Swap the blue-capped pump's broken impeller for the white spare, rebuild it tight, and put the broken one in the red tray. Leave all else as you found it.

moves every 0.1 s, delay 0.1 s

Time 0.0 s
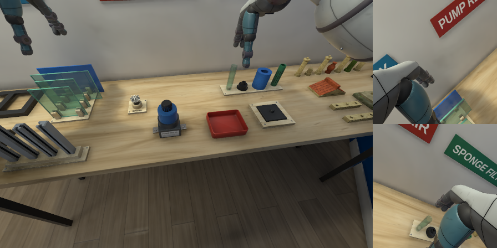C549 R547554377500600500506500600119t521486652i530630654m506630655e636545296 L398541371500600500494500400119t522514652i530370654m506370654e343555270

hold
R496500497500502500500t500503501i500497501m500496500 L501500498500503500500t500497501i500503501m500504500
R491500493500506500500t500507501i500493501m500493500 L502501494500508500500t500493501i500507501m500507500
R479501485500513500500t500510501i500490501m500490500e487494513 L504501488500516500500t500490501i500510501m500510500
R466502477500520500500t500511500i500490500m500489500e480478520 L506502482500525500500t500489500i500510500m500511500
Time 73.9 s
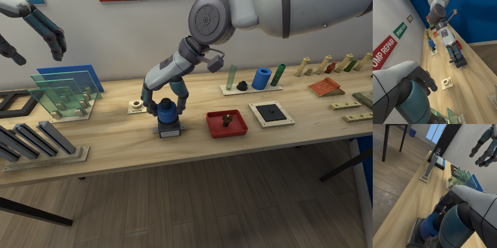C549 R488580336500600500401500511049t521521653i530592655m505590654e606474299 L405544350500600500407500464063t521484653i530400655m505400655e333525250

R500501500501514500500e484472488
R500502500500513500500e480471488
R499502500500514499500e474467487
R500502500501514499500e477473489 L499500500
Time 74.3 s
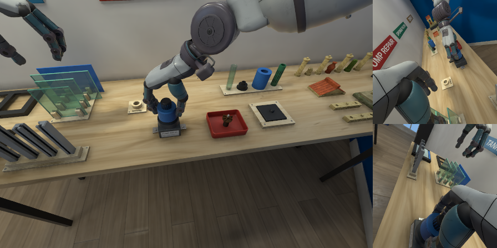C549 R487580336500600499405500531049t521522653i530592655m505590654e599462294 L405544350500600500407500464063t521484653i530400655m505400655e333524249

R500502500501513499500e488485493
R500502500500513500500e496495497
R500502501500515500500e498498499
R500502501500517499500e500500501
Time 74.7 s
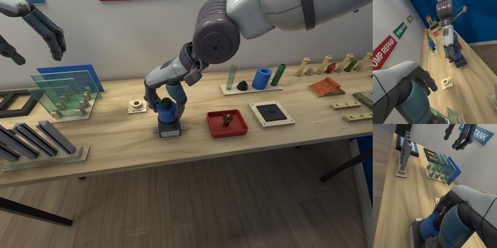C549 R487580336499600500413500549049t520522653i530592655m505590654e596458292 L405544350500600500407500464063t521484653i530400655m505400655e333524249

R500502500500517499500e506508505
R500502501500517500500e513518509
R500501501501517500500e515524512
R500501501501517500500e513525513
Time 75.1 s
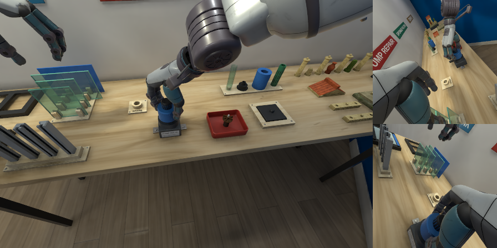C549 R488580336500600500427500569049t520522653i530592655m505590654e601464294 L405544350500600500407500464063t521484653i530400655m505400655e333524249

R499501501500522499500e509527516
R499501501500532500500
R499501501500540500500
R499501500500547499500e455489514
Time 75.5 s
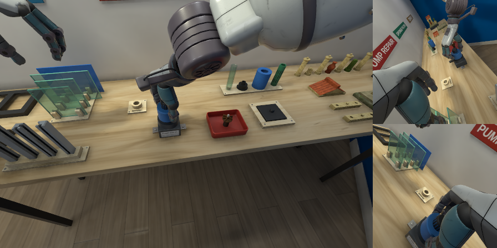C549 R487580336499600499462500593049t520522653i530592655m505590654e599470300 L405543350500600500407500464063t521484653i530400655m505400655e333524249

R499502500500552499500
R498501500501554499500e448508525
R498501500501554499500e462541538
R499501500500554499500e464544536
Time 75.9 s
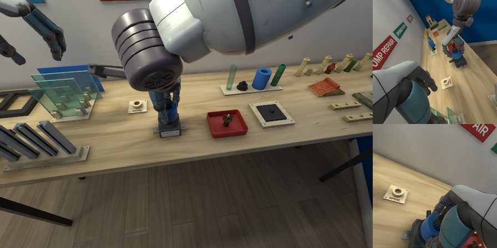C549 R488580337499600501536500593049t518522653i530592655m505591655e581475310 L405544350500600500407500464063t521484653i530400655m505400655e333525250

R499501500499555499500
R498501500499555499500t508545486m502484496e455512514
R498501500499555499500e458501506
R498501500499540499500
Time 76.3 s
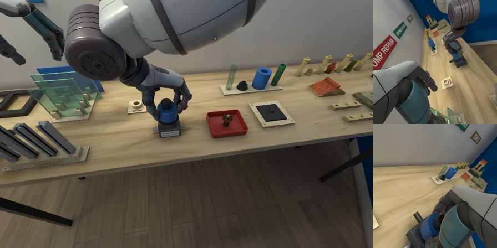C549 R488580337499600501591500540049t520522653i530593655m505591655e565481317 L405544350500600500407500464063t521484653i530400655m505400655e333524249

R498501500499518499500
hold
hold
Rt506540489i499473493m501485496
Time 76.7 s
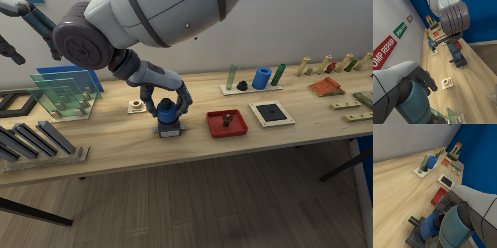C549 R488580336500600500597499525049t520522653i530593655m505591655e562482317 L405543350500600500407500464063t521484653i530400655m505400655e333524249

Rt503519497i499488498m501493499
Rt499500500i500499500m500499500
R498501500500499500500t500499500i500501500m500501500
hold
R498501500499497501500t500499500m500500499
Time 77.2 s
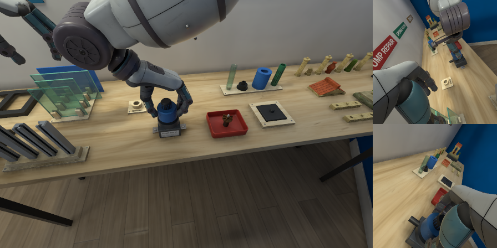C549 R488580336501600501597499526054t520520653i530596655m505593655e561481317 L405543350500600500407500464063t521484653i530400655m505400655e333524249

R499501500499491501500t500498500i500501500m500501500
R500501500500482500500t500495500i500504500m500504500
R499500500500466500500t501494500i500508500m501508500e518491494
R499499500500451500500t501493500i500510499m501510499e536502496
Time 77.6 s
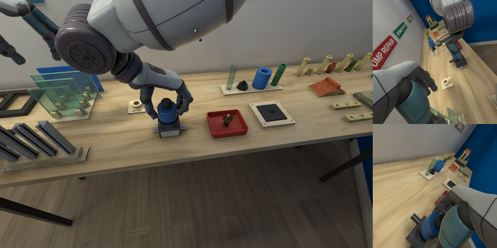C549 R487581336500600500586500550062t520516653i530600655m505598655e565480316 L405544350500600500407500464063t521484653i530400655m505400655e333524249

R501499500500444500500i500506499m500506499e553512497
R503500500500443500500i500501500
R502499501500443501500t501500500i500498500e565511487
R501500500500443501500e567514483
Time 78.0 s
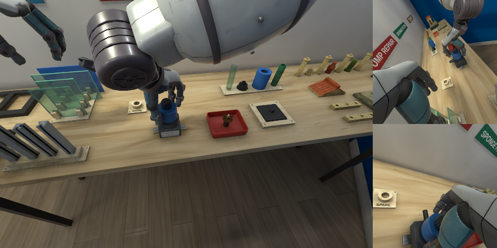C549 R487581336501600500523500597072t521512653i530605654m505604654e587485313 L405544350500600500407500464063t521484653i530400655m505400655e333524249

R501500499500445501500i500499500e565515480
R502499499500448501500
R502499501500453501500e549516481
R501499501499458501500
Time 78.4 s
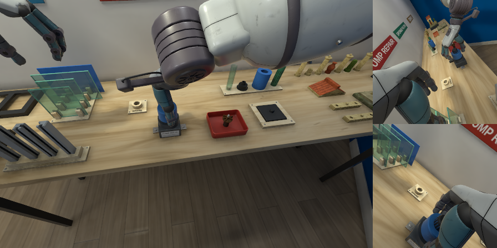C549 R487581336502600501451500587071t521512653i530604654m505604654e609490306 L405544350500600500407500464063t521484653i530400655m505400655e333525249

R500500501499462501500
R501500501499465501500e520507490
R501500501499468501500
R500499501499469501500
